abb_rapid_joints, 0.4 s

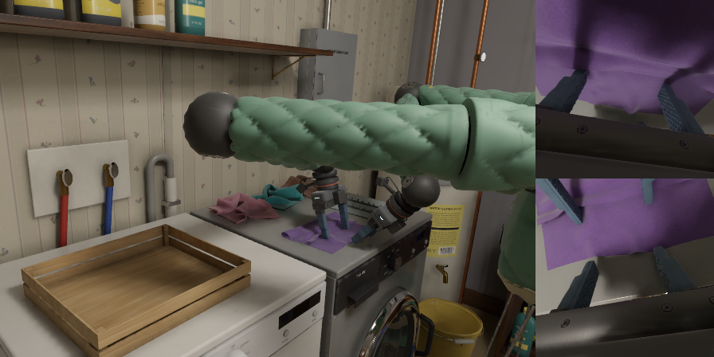R joints 95 22 -120 141 -144 92 -50, 511 0 26, 64 1 -77, -2 -100 -3, 70. L joints 92 30 -107 113 102 -76 77, 599 5 17, -29 -2 -96, -3 -100 3, 89. Torso joints 655. Base. Camera 35 944 449, 64 -72 -26, -74 -67 4
T_ROB_R: MoveAbsJ [95.2,21.6,-120.4,141.4,-143.8,92.1,-50.2], vmax, fine, tool0;
T_ROB_R: g_MoveTo 69.6;
T_ROB_L: MoveAbsJ [91.9,29.9,-107.2,112.8,102.2,-75.7,77.1], vmax, fine, tool0;
T_ROB_L: g_MoveTo 88.7;
Set_torso [655.3];
Set_base [0.0,0.0,0.0];

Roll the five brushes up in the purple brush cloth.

T_ROB_R: MoveAbsJ [95.1,21.4,-120.3,141.8,-143.7,92.6,-49.9], vmax, fine, tool0;
T_ROB_L: MoveAbsJ [92.3,30.1,-106.3,112.8,104.8,-77.1,77.0], vmax, fine, tool0;
